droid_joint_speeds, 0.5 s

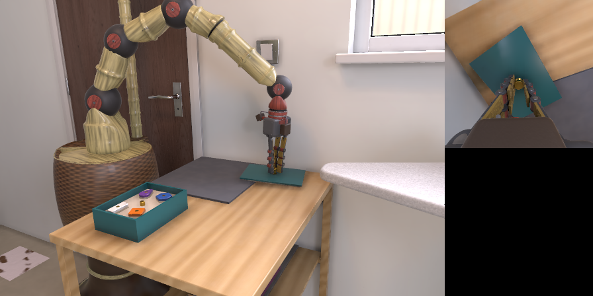R joints -25 25 32 76 2 50 36, 596 267 43, -6 -1 -100, -22 -98 2, 20. Torso joints 113. Camera 1128 -768 436, -57 78 -27, 81 58 -3

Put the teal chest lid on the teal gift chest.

[0.04, -0.28, -0.02, 0.17, -0.03, 0.05, -0.36, 0.92, 0.000]
